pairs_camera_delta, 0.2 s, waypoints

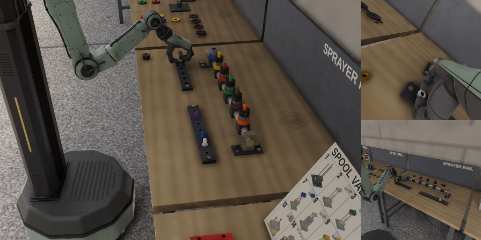R 2 -262 1870, 1 82 58, 97 -15 19, 6, tips 22 37 128, 24 72 130, 8 53 83, -13 49 74. Base. Camera 1685, -1 -82 -58

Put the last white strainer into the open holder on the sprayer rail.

position x=+0 y=-8 z=-5 grip=-6 thumb thumb_x=+1 thumb_y=+4 thumb_z=-2 index index_x=+1 index_y=-6 index_z=-2 middle middle_x=+0 middle_y=+0 middle_z=-2 ring ring_x=+0 ring_y=+0 ring_z=-2 | base forward=+0 left=+0 turn_left=+0.0
